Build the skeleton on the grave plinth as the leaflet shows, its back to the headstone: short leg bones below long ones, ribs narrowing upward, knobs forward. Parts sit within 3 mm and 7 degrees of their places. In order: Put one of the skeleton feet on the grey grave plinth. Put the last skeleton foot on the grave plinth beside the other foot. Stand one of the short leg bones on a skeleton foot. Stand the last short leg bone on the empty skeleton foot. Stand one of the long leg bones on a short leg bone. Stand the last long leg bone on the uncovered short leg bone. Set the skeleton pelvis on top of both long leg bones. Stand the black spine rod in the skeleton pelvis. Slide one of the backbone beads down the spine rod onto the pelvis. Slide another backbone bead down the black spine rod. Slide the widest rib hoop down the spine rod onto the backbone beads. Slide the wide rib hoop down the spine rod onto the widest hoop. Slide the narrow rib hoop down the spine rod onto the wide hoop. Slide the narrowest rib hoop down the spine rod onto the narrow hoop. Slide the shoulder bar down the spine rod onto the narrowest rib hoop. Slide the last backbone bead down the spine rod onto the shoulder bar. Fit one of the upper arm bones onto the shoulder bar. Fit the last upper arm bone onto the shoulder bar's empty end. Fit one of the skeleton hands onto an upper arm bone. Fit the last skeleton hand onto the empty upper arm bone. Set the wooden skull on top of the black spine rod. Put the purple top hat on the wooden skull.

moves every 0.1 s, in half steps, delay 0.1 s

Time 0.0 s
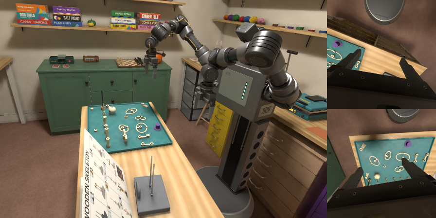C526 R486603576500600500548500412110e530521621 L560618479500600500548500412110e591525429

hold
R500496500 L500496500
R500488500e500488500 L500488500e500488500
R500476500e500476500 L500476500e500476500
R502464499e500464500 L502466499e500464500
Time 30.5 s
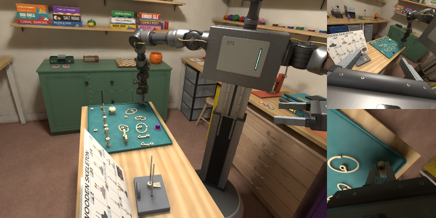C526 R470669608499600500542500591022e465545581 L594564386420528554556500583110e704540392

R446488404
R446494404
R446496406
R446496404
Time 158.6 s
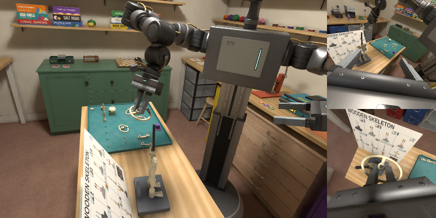C526 R485586412473588462419500559020e473507486 L594564386420528554556500583110e704540392

R575492473499528503500e592456428
R548512485500518500500e562480452
R521520493499508498500e532494474
R502518499
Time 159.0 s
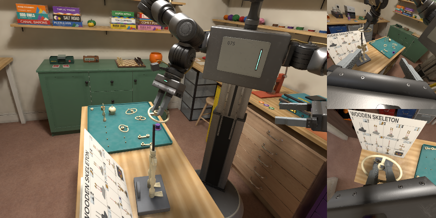C526 R501583405465588468431499573020e491497471 L595564386420527554556500583110e704540392

R498512501
R501504502500500500500
hold
hold
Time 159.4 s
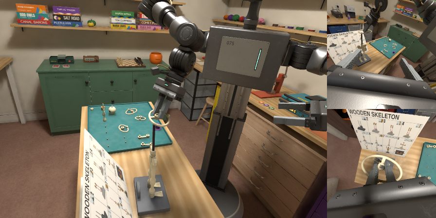C526 R501586405466588468432500574020e492497469 L594564386420528554556500583110e704540392

hold
hold
hold
hold
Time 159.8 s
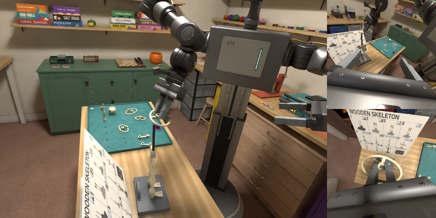C526 R502586405465588468432500574020e492497469 L594564386420527554556500583110e704540392

R494500487
R488502473500502500500
R485506467
R487510471
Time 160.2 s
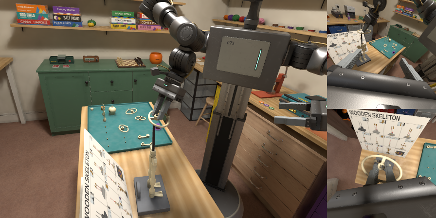C526 R500586402465588468433500574020e493498468 L594564386420528554556500583110e704540392

R491514484
R496516495
R500514500
R501512502
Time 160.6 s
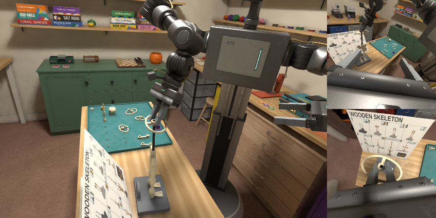C526 R498589398465588469433500574020e493501466 L594564386420528554556499583110e704540392

hold
hold
hold
hold
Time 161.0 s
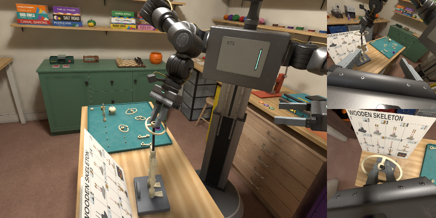C526 R499590398465588469433500574020e493502466 L594564386420528554556500583110e704540392

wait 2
R500518500
R502538499
R503560501
R503572501
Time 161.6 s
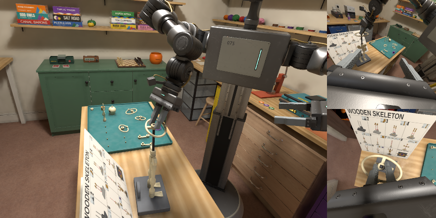C526 R499594399465588469433500574020e493505465 L594564386420528554556500583110e704540392

R504576500e503548481
R503574501e505544482
R503562501
R503550503
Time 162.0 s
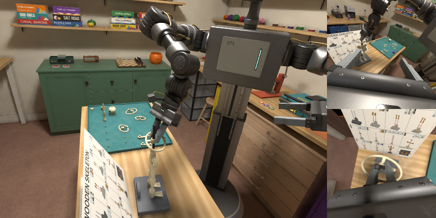C526 R499609398465588469433500574020e494514461 L594564386420528554556500583110e704540392

R503532501
R503520501
R500508500
hold
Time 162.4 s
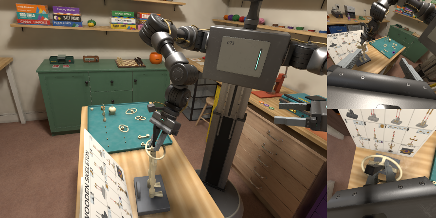C526 R500617399465588469433500574020e494520460 L594564386420528554556500583110e704540392

hold
R500502500
hold
R500502500500500500510
R500502500500500500509
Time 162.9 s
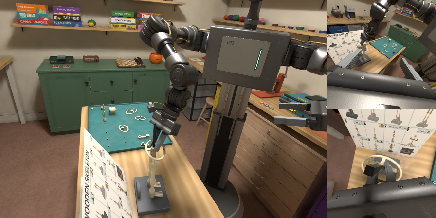C526 R500617399465588468433500574020e494520460 L594564386420528554556500583110e704540392

hold
hold
R504488505
R512468512
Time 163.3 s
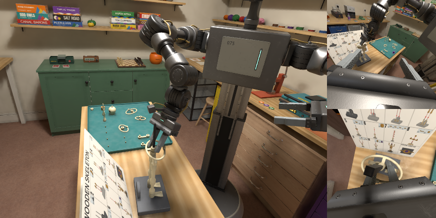C526 R500617399465588468433500574029e494520460 L594564386420528554556500583110e704540392

R517452532499498498500
R515452557500492500500
R503472580500484500500
R486506594500476500500e439488558
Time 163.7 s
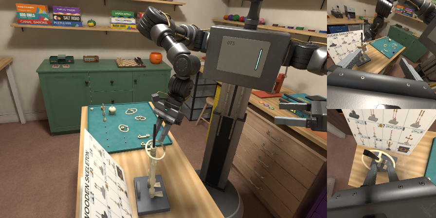C526 R503609407466588467430500571029e491514463 L594564386420527554556500583110e704540392

R474532602502472499500e417520575
R468542604502470499500e410542587
R469540602500472500507e412548597
R471540605500472500500e413558614
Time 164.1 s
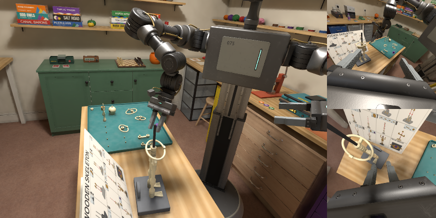C526 R498614427474588461417500556029e476516478 L594564386420528554556500583110e704540392

R473538605500472500500e417570632
R473538605500472500500
R473538605500470500500
R471538605500470500500
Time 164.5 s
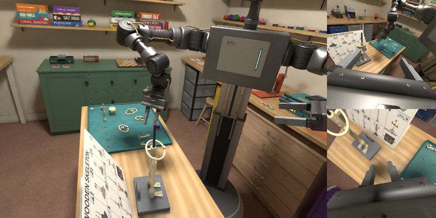C526 R492622449482588456408500538036e459529504 L594564386420527554556500583110e704540392

R471538605500470500500
R473536605500470500500
R473534605500470500500
R473534605499468498500
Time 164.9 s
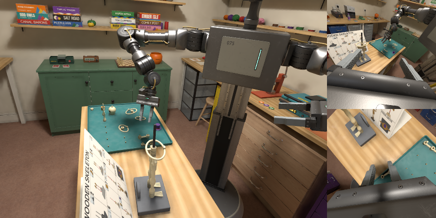C526 R486630471491588454402500518036e453539541 L594564386420528554556500583110e704540392

R471536605499468498500
R471534605500468500500
R472534607500468500500
R471532605500468500500
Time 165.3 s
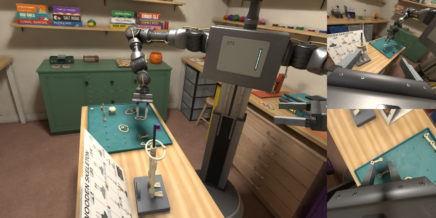C526 R480637492502588453400500496036e460540572 L594564386420528554556500583110e704540392

R470534608500468500500
R472532607500468500500
R472532607500468500500
R470532608500466500500
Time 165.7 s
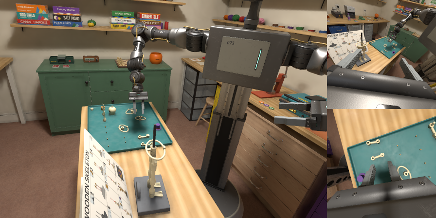C526 R474644515513588455404500474036e468537588 L594564386420527554556500583110e704540392

R469532606500466500500
R471530605500468500500e502484499
R470532608502468499500e491486484
R469532606500468500500e484494474
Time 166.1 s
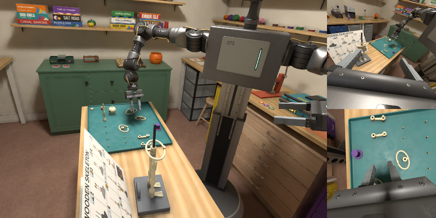C526 R468650537523588459413500452036e471534592 L594564386420528554556500583110e704540392

R469532606501468502500e479500468
R470530608501468502500e476508462 Le501494502
R470530608500468500500e474522461
R472532607502468499500e480540465
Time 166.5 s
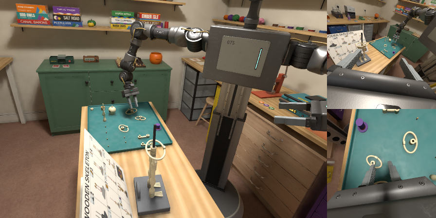C526 R461657560532588465426500432036e467533585 L594564386420528554556500583110e704539392

R472534598501472502500
R476542583501476502500
R482542558500484500500e497572473
R493536529502492499500
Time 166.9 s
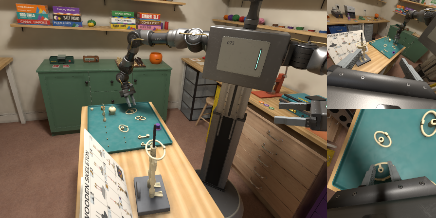C526 R456664579538588472441500419036e463544578 L594564386420528554556500583110e704539392

R500528515
R500516504
hold
hold
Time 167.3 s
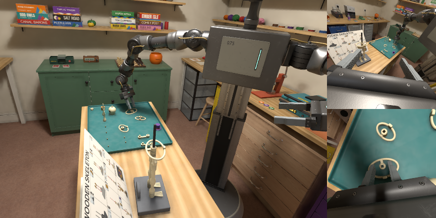C526 R455669581539588473442501418036e464553576 L594564386420528554556500583110e704539392

hold
hold
R498520501498498501500
R498538501
R500542500
